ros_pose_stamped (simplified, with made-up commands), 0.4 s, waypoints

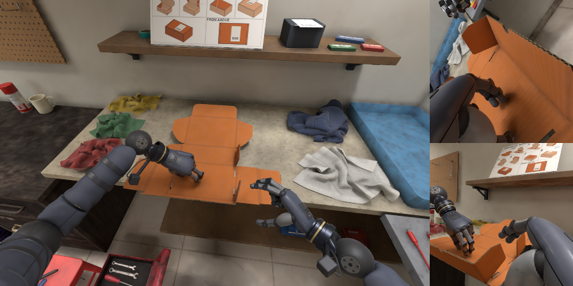R 399 -73 913, 23 80 -56, 77 20 61, 84, tips 15 -3 124, 24 96 126, 7 96 125, -10 40 66, -22 39 60. L 513 164 838, 29 -9 -95, 13 99 -5, 44, tips 13 -21 123, 23 -79 125, 6 -81 125, -10 -41 62, -21 -39 57. Base. Head 8 44. Camera 129 10 1394, 71 10 -69, 14 -99 0
right_pose: {position: {x: 0.3994, y: -0.0731, z: 0.9131}, orientation: {x: -0.434, y: -0.769, z: -0.457, w: 0.107}}
right_gripper: {position: 0.0839}
right_thumb: {thumb_x: 0.0149, thumb_y: -0.0027, thumb_z: 0.1243}
right_index: {index_x: 0.0236, index_y: 0.0961, index_z: 0.1256}
right_middle: {middle_x: 0.0066, middle_y: 0.0963, middle_z: 0.1253}
right_ring: {ring_x: -0.0099, ring_y: 0.0402, ring_z: 0.0663}
right_little: {little_x: -0.0215, little_y: 0.0392, little_z: 0.0598}
left_pose: {position: {x: 0.5131, y: 0.1636, z: 0.8378}, orientation: {x: 0.058, y: 0.986, z: -0.036, w: 0.149}}
left_gripper: {position: 0.0444}
left_thumb: {thumb_x: 0.0132, thumb_y: -0.0210, thumb_z: 0.1229}
left_index: {index_x: 0.0230, index_y: -0.0794, index_z: 0.1245}
left_middle: {middle_x: 0.0063, middle_y: -0.0814, middle_z: 0.1246}
left_ring: {ring_x: -0.0098, ring_y: -0.0407, ring_z: 0.0624}
left_little: {little_x: -0.0214, little_y: -0.0394, little_z: 0.0566}
base: {forward: 0.0000, left: 0.0000, turn_left: 0.000}
head: {pan: 0.141, tilt: 0.767}

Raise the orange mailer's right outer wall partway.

right_pose: {position: {x: 0.3724, y: -0.0759, z: 0.8513}, orientation: {x: -0.581, y: -0.577, z: -0.533, w: 0.213}}
right_gripper: {position: 0.0838}
right_thumb: {thumb_x: 0.0150, thumb_y: -0.0026, thumb_z: 0.1244}
right_index: {index_x: 0.0236, index_y: 0.0962, index_z: 0.1256}
right_middle: {middle_x: 0.0066, middle_y: 0.0964, middle_z: 0.1253}
right_ring: {ring_x: -0.0099, ring_y: 0.0402, ring_z: 0.0669}
right_little: {little_x: -0.0214, little_y: 0.0391, little_z: 0.0603}
left_pose: {position: {x: 0.5139, y: 0.1657, z: 0.8259}, orientation: {x: 0.057, y: 0.987, z: -0.032, w: 0.145}}
left_gripper: {position: 0.0551}
left_thumb: {thumb_x: 0.0151, thumb_y: -0.0119, thumb_z: 0.1249}
left_index: {index_x: 0.0240, index_y: -0.0824, index_z: 0.1255}
left_middle: {middle_x: 0.0063, middle_y: -0.0822, middle_z: 0.1246}
left_ring: {ring_x: -0.0098, ring_y: -0.0407, ring_z: 0.0639}
left_little: {little_x: -0.0211, little_y: -0.0391, little_z: 0.0580}
